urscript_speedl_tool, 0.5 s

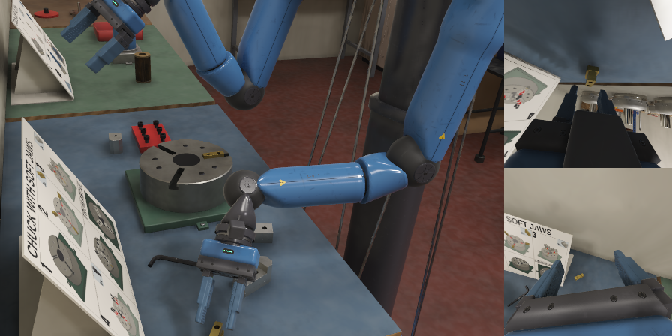R -310 316 1002, -69 64 -33, -64 -32 70, 94. L -19 634 628, -17 64 -75, 98 0 -22, 40. Base. Camera 685, 3 49 87, 100 -6 0

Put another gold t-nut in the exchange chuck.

speedl(in_tool([0.000, 0.000, 0.000, 0.00, 0.00, 0.00]), a=5) # right
rq_move(0) # right
speedl(in_tool([0.014, 0.000, 0.023, 0.00, 0.00, 0.00]), a=5) # left
rq_move(147) # left
set_base([0.000, 0.000, 0.000])
